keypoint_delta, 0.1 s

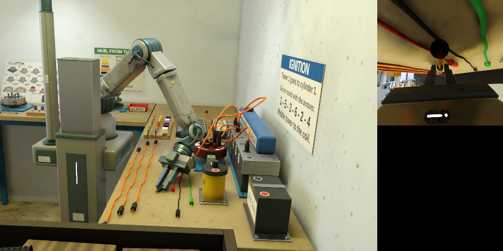R -65 497 1072, -42 64 -64, 84 1 -55, 20. Base. Camera 512, 1 26 97, 100 -4 0

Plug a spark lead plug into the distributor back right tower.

R500501499517500489483500511
